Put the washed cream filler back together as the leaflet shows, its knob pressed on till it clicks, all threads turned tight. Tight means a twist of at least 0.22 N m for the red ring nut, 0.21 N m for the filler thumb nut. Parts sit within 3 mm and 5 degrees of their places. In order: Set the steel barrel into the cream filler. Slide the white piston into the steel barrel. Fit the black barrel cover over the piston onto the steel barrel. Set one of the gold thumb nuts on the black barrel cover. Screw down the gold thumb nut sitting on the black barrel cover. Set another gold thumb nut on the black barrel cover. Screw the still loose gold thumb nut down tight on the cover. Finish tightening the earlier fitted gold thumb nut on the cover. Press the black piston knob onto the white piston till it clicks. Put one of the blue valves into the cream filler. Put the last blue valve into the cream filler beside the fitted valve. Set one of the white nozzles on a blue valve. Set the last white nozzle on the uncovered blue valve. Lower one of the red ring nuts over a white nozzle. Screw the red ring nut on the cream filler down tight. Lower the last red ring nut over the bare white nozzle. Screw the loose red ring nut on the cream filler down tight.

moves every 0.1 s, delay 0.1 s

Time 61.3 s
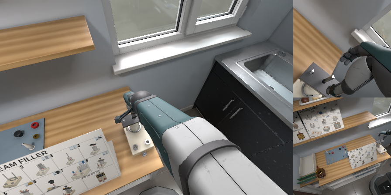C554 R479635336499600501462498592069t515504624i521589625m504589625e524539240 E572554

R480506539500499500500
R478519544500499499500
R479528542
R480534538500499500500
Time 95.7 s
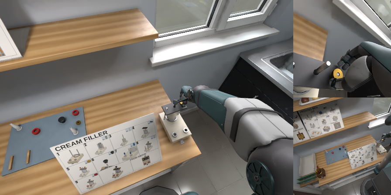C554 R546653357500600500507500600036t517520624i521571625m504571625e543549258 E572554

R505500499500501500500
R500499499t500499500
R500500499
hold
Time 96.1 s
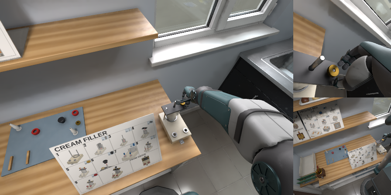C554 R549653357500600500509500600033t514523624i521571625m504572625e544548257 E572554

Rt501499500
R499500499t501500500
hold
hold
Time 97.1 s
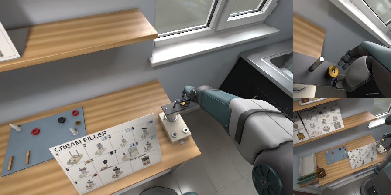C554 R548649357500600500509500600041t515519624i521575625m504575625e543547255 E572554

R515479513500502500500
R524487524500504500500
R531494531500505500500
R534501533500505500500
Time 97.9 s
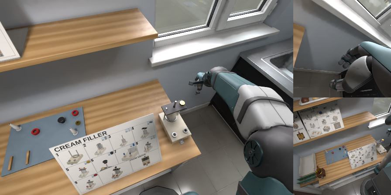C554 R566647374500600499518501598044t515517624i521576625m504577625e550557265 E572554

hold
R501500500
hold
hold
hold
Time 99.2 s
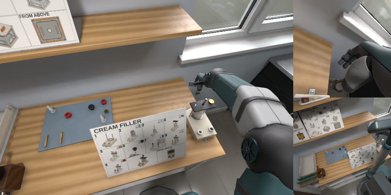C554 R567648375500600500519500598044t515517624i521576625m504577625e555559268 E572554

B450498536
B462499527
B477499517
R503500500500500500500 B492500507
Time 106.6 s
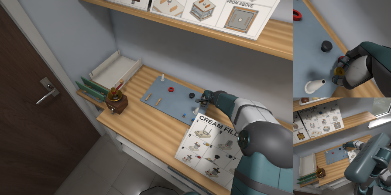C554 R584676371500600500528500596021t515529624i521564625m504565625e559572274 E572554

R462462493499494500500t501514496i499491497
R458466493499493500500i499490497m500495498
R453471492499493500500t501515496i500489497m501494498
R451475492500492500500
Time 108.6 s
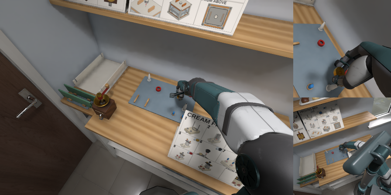C554 R541650364500600500504500600020t515529624i522563625m505564625e540551261 E572554

B490501423
B489501420
B489501419
B489501420
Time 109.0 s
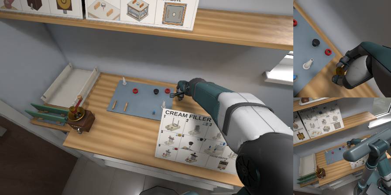C554 R541650364500600500504500600020t516529624i522564625m504564625e540551261 E572554

B490501424
B490501430
B492501439
B493500448
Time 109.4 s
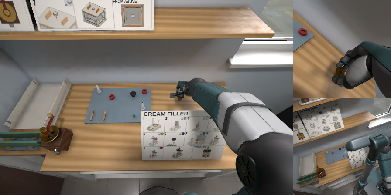C554 R541650364500600500504500600020t516529624i522564625m504564625e540551260 E572554

B495500460
R500500500 B496500472
B498500486
R498500500 B502500495
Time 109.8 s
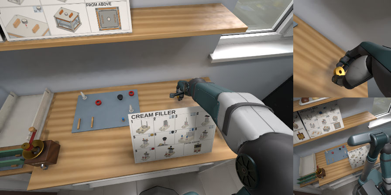C554 R541650364500600500504500600020t516529624i522564625m504564625e541551260 E572554

Rt501515496i498489497 B512500497
B524500493
R504500501 B536500489
B547500484
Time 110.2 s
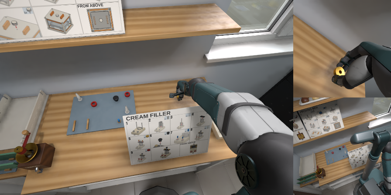C554 R541650364500600500504500600020t516529624i521564626m504564625e539551260 E572554

B555499481
B562499479
B566499478
B569499478
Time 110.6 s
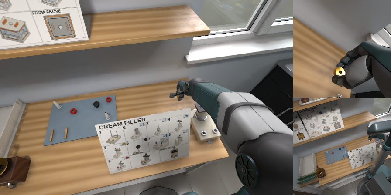C554 R541650364500600500504500600020t516529624i520564626m504564625e537551259 E572554

B569499477
B566499478
B560499479
B552499482
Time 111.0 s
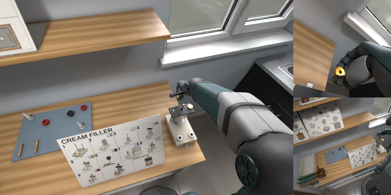C554 R541650364500600500504500600020t516529624i520564626m504564625e537551259 E572554

R498499499 B544499485
B534499489
B522500493
Rt500515495
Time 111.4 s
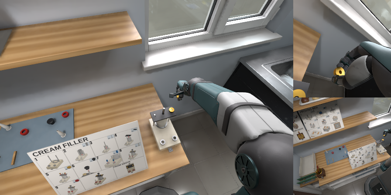C554 R541650364500600500504500600020t516529624i520564626m504564625e539551260 E572554

hold
hold
hold
hold
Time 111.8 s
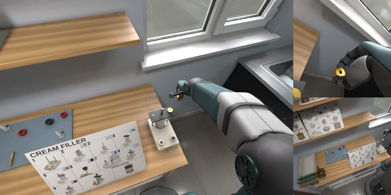C554 R541650364500600500504500600020t514529624i520564626m504564625e541551260 E572554

R492492494500499500500
R482484487500497500500
R474476479500495500500
R469474475500494500500
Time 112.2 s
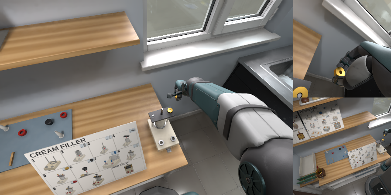C554 R536646361500600500501500600020t514529624i520564626m504564625e540549257 E572554

R464474472500493500500
R461476471500493500500
R460482469499492500500
R458490468499491500500
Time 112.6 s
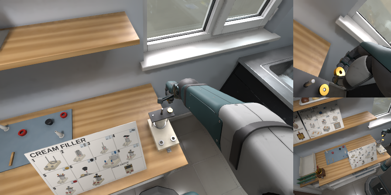C554 R522636349500600501491499600020t514529624i520564626m504564625e536541246 E572554

R459503470499491500500
R463514473500492500500
R474520481500495500500
R485520490499497501500
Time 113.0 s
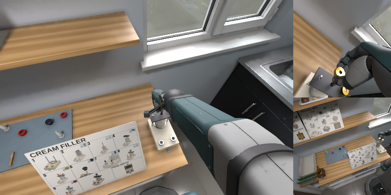C554 R507638338500600501479500598020t514529624i520564626m504564625e532537238 E572554

R493513496
hold
hold
R500500499
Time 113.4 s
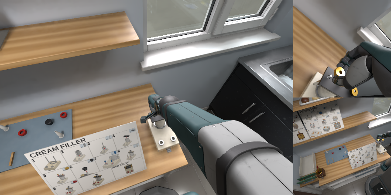C554 R505643336500600500478500597020t514529624i520564626m504564625e531538239 E572554

R500502500
R499510500
R499517500
R499518500
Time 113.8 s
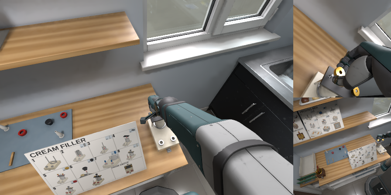C554 R504645336500600499478501597020t514529624i520564626m504564625e531538240 E572554

R500514501501500500500
R500511500
R500509500
Rt502515496i500489496
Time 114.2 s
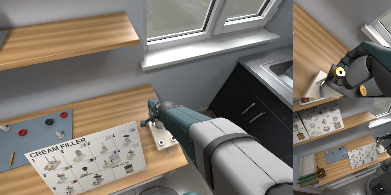C554 R504651336500600500477500597020t514529624i520564626m504564625e530540244 E572554

R500502499
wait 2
Rt502512497i499492498m500496499
Rt501504499i500497499m500499499
Rt500499500i500501500m500501500
Rt500497500i500503500m500503500
Rt500495500i500505500m500505500
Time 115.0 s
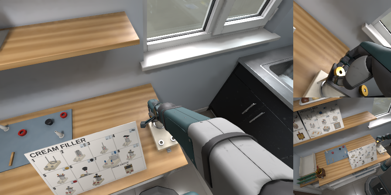C554 R504652336500600500477500597022t514528624i521565625m504565625e529541245 E572554

R500500500t501494500i500506500m500506500
Rt501496500
Rm500502500
hold
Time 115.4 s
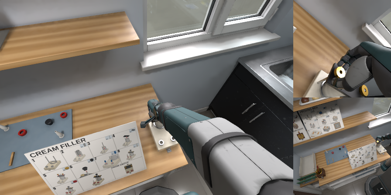C554 R504652336500600500477500597034t515522624i521571625m504571625e529541245 E572554

hold
R501500500
R507500502500501500500
R513500505500503500500
R510500513
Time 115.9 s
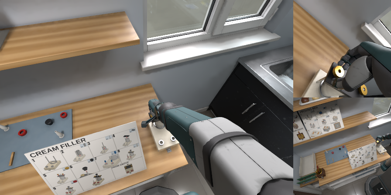C554 R506652337500600500479500598035t515522624i521572625m504572625e530541245 E572554

R502500519
R493501508500499500500
R487500494500497500500t501503500
R481499496500496500500t504506500
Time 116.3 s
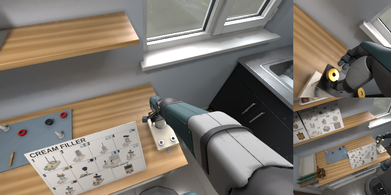C554 R506653340500600500479500598039t511518624i521572625m504572625e530543248 E572554

R479500502500496500500t506506500
R485500485501497500500t507509500
R495500465501498501500t505512499
R507499474500500500500t501506500
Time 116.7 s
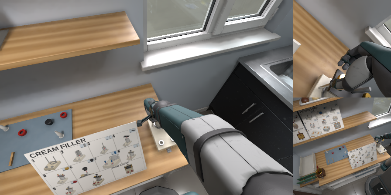C554 R500653335500600500474500597035t516522625i521572625m504572625e528542245 E572554

R516499500500503500500t499500500
R526502510499506500500t498497500m500493499
R532501506499507500500m499491499
R518499515m500493499
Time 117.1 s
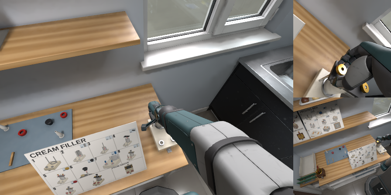C554 R507652333500600500479500598036t516523624i522575626m504573626e530540242 E572554

R499500528500501500500i499494499m500499500
R487501520500498500500
R484501500500496500500m500502500
R482499495501496500500t503505500
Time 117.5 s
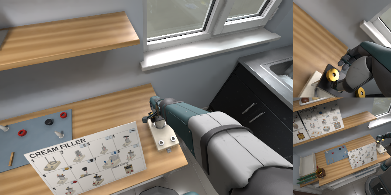C554 R506653340500600499479501598038t511517624i521571625m504570625e530543247 E572554

R479500501501496500500t506506500
R485500486500497500500t506508500
R495500465500498500500t505511499
R507499474501500501500t502506499
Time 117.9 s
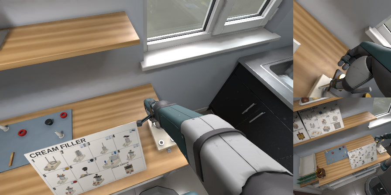C554 R500653335500600500474500597035t516522625i521571625m504571625e528542246 E572554

R516499500500504500500t499500500
R527502510499506500500t498498500
R533501506499507500500m499491498
R519499515
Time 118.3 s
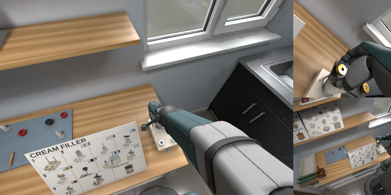C554 R508653334500600500480500598036t515523624i522577626m504572625e531540242 E572554

R500500528500501500500m500499500
R486501520500498500500
R483501500500496500500
R482499495501496500500t504504500m500501500
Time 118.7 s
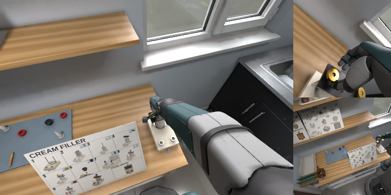C554 R506653340500600499479501598038t509518624i521571625m504570625e530543247 E572554

R480500501501496500500t508505500
R485500486500497500500t508507500
R495500465500498500500t506511499
R507499474500500500500t502506500
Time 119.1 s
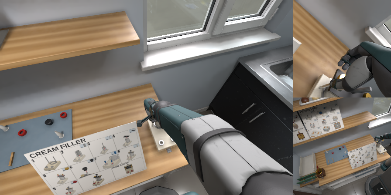C554 R500653335500600500474500597035t517521624i521571625m504571625e528542245 E572554

R516499500500503500500t499500500
R527502510499506500500t498498500m499493498
R533501506500507500500t498498500m499491498
R519499515m499493499
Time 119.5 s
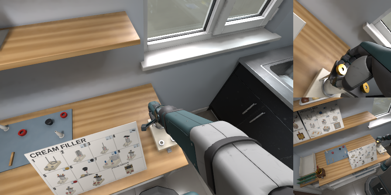C554 R508653334500600500479500598036t516523624i522577626m504572625e531540242 E572554

R500500528500501500500m500499500
R486501520499498500500i500496500
R483501498500497500500i500499500
R484499487501496500500m500501500
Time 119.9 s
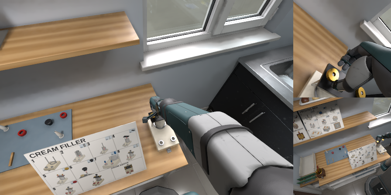C554 R506653340500600499479501598037t510518624i521571625m504570625e530543247 E572554

R485500490501497500500t506505500i500501500
R490501497t504504500
Rt501502500
R500499498500500500500t499500500
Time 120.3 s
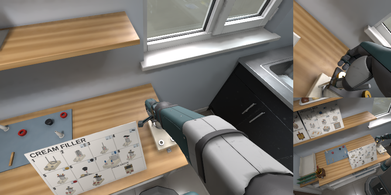C554 R501653337500600500475500597033t516523624i521571625m504571625e528542246 E572554

Rt499499500
hold
hold
R497500484500499500500
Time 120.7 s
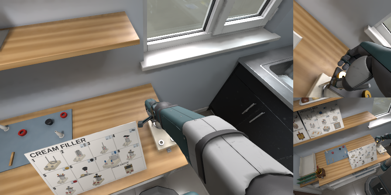C554 R501653337500600500475500597034t515522624i521571625m504571625e528542246 E572554

R496500472500498500500
R503499485500500500500
R514500506499503500500
R528501511499506500500m500493499
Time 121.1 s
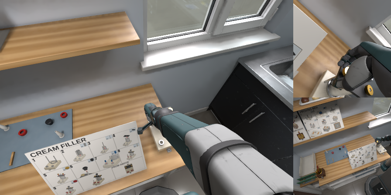C554 R501653332500600501474499597037t515522624i521571625m505577626e529540242 E572554

R534500506500507500500m499492499
R519499515m500493499
R499500528500501500500i499493499m500499499
R487501520500498500500m500501500
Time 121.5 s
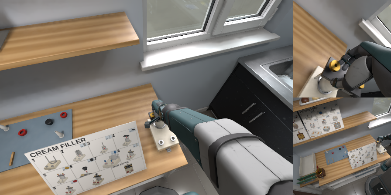C554 R509653338500600500481500598034t515522624i521573625m504569625e531541245 E572554

R484501500500496500500i500499500m500502500
R482499496501496500500t503505500
R480500501500496500500t506506500
R485500486500497500500t506508499
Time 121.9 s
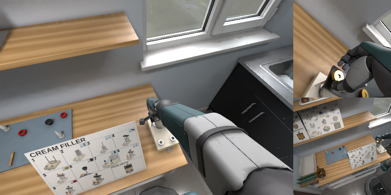C554 R502653340500600500476500597041t511515625i521571625m504571625e528543248 E572554

R495500465501498501500t505511499
R507499474501500501500t502505499
R516499500500503500500t499500500
R527501510499506500500t498498500
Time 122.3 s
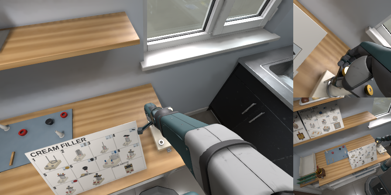C554 R502653333500600501475499597035t517525624i521571625m505578626e529540244 E572554

R533501507499507500500m499492498
R519499515m499493499
R500500528m500498500
R487501520500498500500m500501500
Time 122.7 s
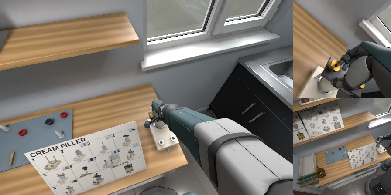C554 R509653338500600500481500598033t515523624i521572625m504569625e531541245 E572554

R483501500500496500500
R481499495501496500500t504504500
R480500501501497500500t508505501
R486500486500497500500t507507500
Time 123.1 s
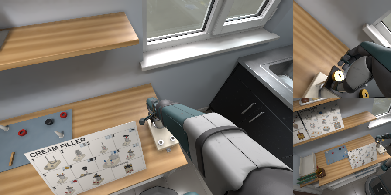C554 R502653340500600500476500597040t511516624i521571625m504571625e528543248 E572554

R495500465500497500500t505511500
R507499474500500500500t501505499
R516499500500504500500t499500500
R527502510499506500500t498498500
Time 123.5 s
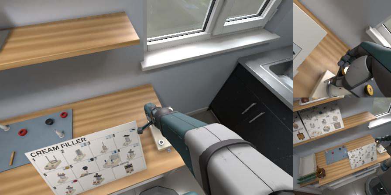C554 R501653332500600501474499597035t517525624i521571625m505578626e529540243 E572554

R533501506500507500500m499492499
R520499515m499493499
R500500528500501500500m500498500
R486501520499498500500i499496499m500501500
